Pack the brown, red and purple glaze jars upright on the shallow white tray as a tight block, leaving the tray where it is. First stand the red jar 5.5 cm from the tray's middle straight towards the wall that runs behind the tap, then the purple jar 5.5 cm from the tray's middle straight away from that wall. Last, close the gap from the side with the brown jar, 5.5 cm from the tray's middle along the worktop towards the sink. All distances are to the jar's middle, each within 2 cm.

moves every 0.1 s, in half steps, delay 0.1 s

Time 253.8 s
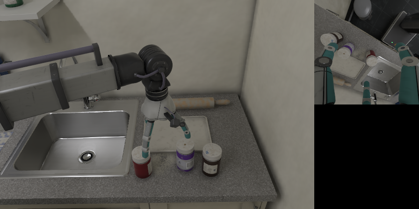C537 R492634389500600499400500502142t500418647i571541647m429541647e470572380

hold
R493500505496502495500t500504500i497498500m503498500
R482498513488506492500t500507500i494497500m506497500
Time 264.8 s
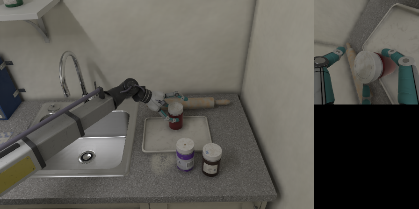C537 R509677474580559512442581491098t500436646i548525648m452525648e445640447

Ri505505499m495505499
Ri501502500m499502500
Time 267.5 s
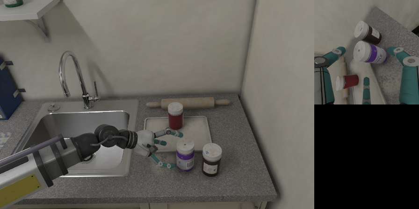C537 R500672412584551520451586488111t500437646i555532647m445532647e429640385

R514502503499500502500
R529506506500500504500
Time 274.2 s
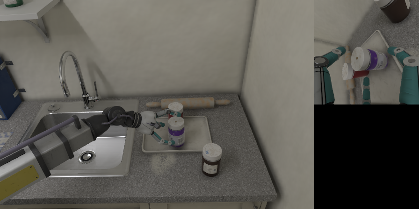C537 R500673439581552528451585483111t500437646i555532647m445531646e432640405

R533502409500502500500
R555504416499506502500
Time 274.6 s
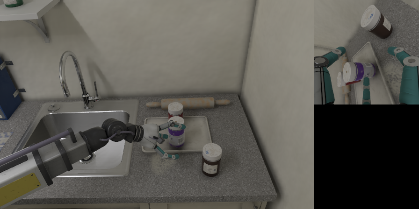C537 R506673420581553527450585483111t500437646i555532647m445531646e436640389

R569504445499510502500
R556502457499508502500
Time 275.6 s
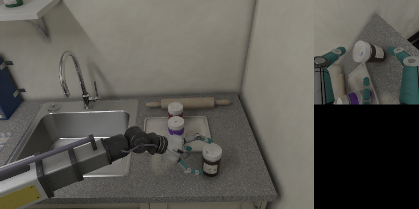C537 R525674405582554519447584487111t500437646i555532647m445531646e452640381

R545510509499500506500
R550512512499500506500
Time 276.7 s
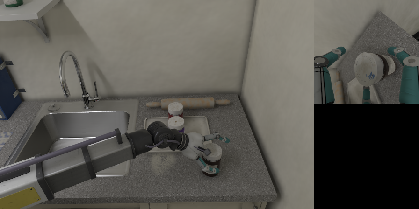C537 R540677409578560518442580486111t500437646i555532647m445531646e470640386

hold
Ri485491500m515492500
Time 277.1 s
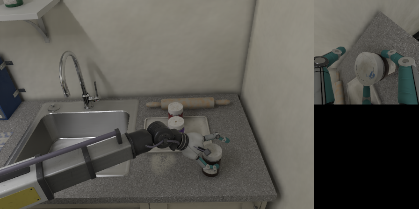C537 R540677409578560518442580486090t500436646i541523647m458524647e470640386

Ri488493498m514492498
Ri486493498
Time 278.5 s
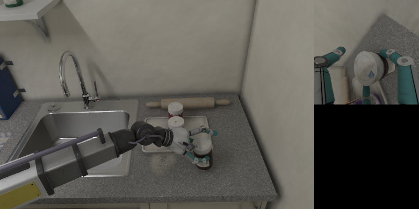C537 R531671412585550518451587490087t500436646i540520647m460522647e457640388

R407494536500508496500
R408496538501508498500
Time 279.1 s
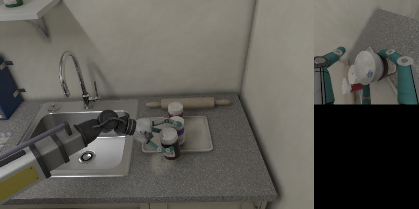C537 R498668424589545510455589495087t500436646i540520647m460522647e428640400

R431500568500508500500
R448502579499506502500
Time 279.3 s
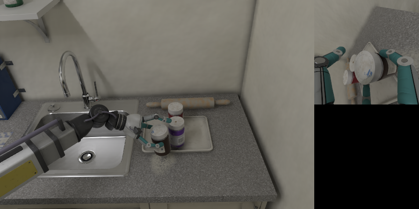C537 R490668431589545507455589497087t500436646i540520647m460522647e420640406

R466504588499506502500
R491504592501508503500
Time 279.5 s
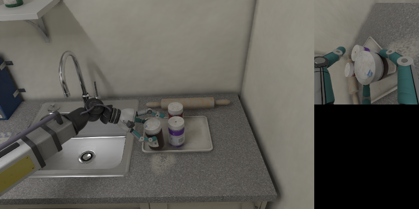C537 R486668437589545505455589497087t500436646i540520647m460522647e416640414

R512506590500508504500
R530508572500508504500
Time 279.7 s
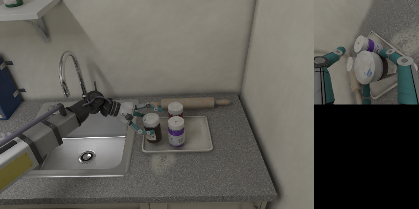C537 R484669449589546502454589499087t500436646i540520647m460522647e415640425

R539508551500506504500
R535506532500504504500
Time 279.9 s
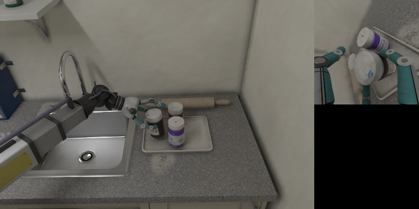C537 R488670457588548499452588501087t500436646i540520647m460522647e419640435

R528504516
R515502506
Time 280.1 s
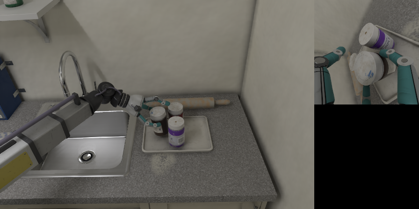C537 R492671460587549498451587501087t500436646i540520647m460522647e424640440

hold
hold
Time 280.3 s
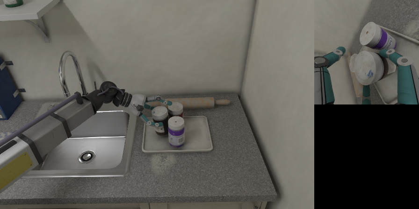C537 R493671460587549498451587501087t500436646i540520647m460522647e426640441

R497500501500500500500
R500502500
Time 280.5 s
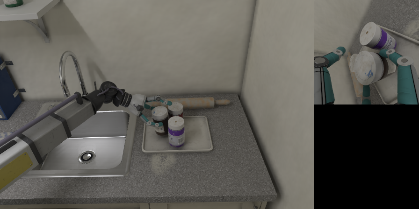C537 R493671460587549498451587501087t500436646i540520647m460522647e426640441

R507512499501500507500
R514520498501500512500
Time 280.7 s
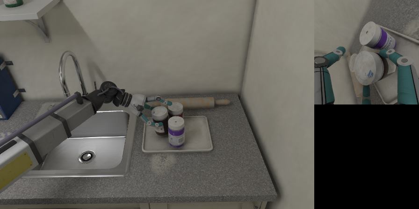C537 R493671460586550498450586501087t500436646i540520647m460522647e426640441

R513522500500500513500
R507520499501500512500
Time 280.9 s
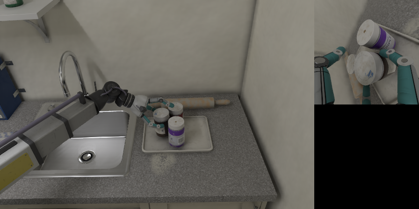C537 R495674460584554498446584501087t500436646i540520647m460522647e428640441

R503512499501500507500
hold
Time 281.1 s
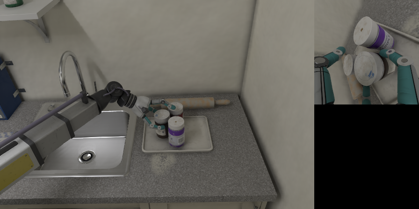C537 R495676460582558498442582502087t500436646i540520647m460522647e431640441

hold
hold
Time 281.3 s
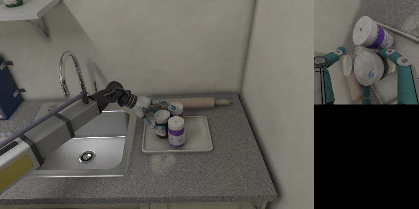C537 R495676460581558498442581502087t500436646i540520647m460522647e431640441

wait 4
Ri515508500m485508500
hold
Ri515508499m485508499
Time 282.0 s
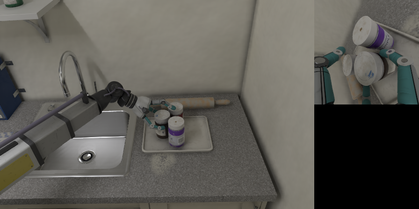C537 R495676460581558498442581502089t500436646i542521648m459523647e431640441

R500502500i511508498m490507498
Ri504505499m497503499
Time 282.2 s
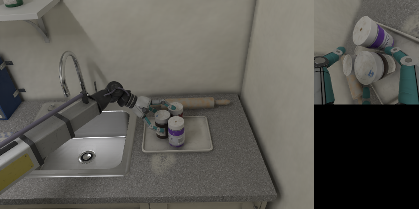C537 R495676460581558498442581502107t500436646i553527648m447529647e431640441

Ri500503500m500501500
Ri498500500
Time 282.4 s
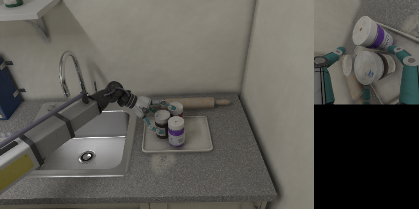C537 R495676460581558498442581502114t500436646i558531647m443532646e431640441

Ri498500500
Rm501500500
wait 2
R484498501
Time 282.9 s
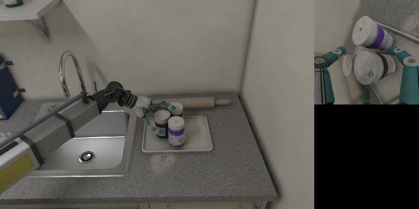C537 R495676460581558498442581502112t500437646i556532647m445532647e431640441

R466494500500498496500
R444490500499496493500
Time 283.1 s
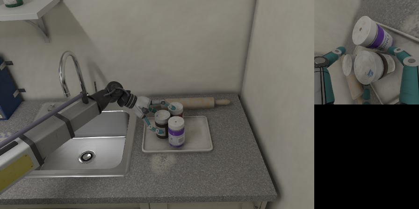C537 R494676460581558498442581502112t500437646i555532647m445532647e430640441

R431486498500492491500
R420482495501488489500
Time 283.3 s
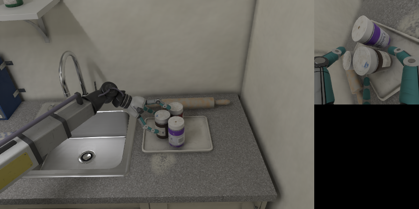C537 R488675460583556499444583501111t500436646i555532647m445532647e424640440

R415478490500484487500
R419474483501484485500
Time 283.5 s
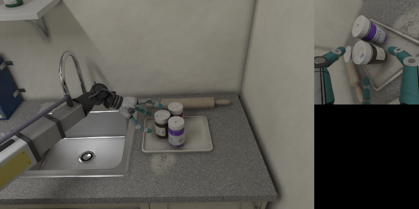C537 R482674460584554502446584499111t500436646i555532647m445532647e415640436

R426470478502484483500
R440468481502488483500
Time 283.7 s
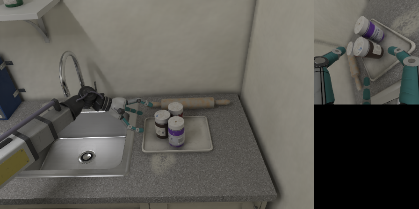C537 R473671459587550507451587496112t500436646i555532647m445532647e405640431

R454470485502490483500
R469476491500494487500
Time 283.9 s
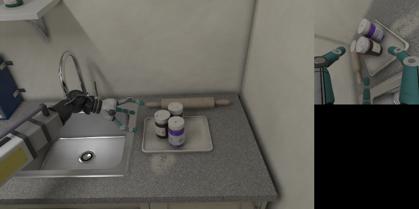C537 R464666456590542513458591494112t500436646i555532647m445532647e398640425

R480482492500496491500
hold
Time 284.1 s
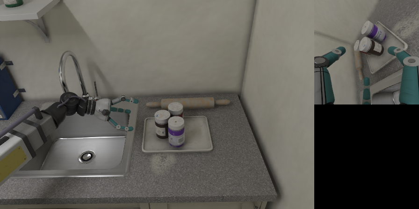C537 R460663454591537516463593493112t500436646i555532647m445532647e394640422

R498496499501500498500
hold
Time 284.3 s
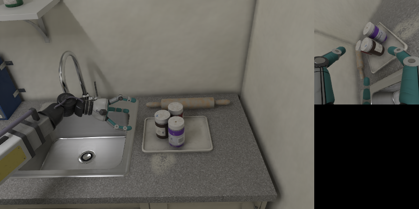C537 R459662454592536517465593493112t500436646i555532647m445532647e392640421

hold
hold
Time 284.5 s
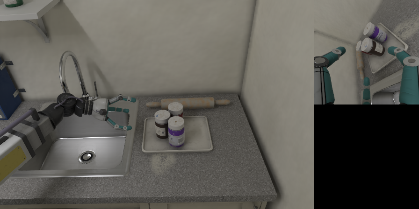C537 R459662454592535516465594493112t500436646i555532647m445532647e392640421

hold
hold
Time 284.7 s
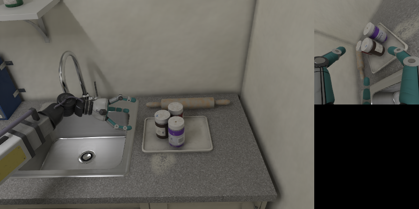C537 R459662454592535516465594494112t500436646i555532647m445532647e392640421

hold
hold
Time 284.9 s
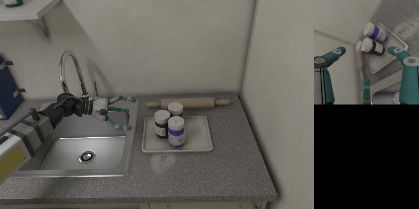C537 R459662454592535516465594494112t500436646i555532647m445532647e392640421

hold
hold
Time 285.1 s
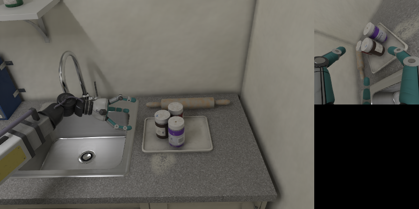C537 R459662454592535516465594494112t500436646i555532647m445532647e392640421

done
